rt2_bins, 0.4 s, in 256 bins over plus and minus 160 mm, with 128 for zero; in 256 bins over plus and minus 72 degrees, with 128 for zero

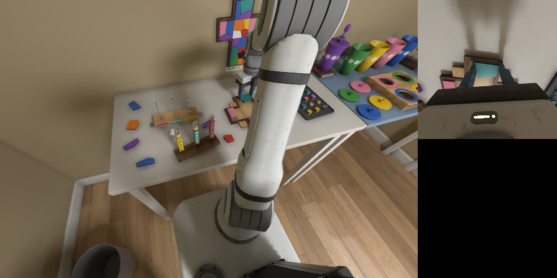R 508 -217 25, 1 0 -100, 20 -98 0, 52. Camera -8 128 527, 54 -18 -82, -31 -95 0

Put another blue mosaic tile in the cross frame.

0 128 128 128 128 128 128 101
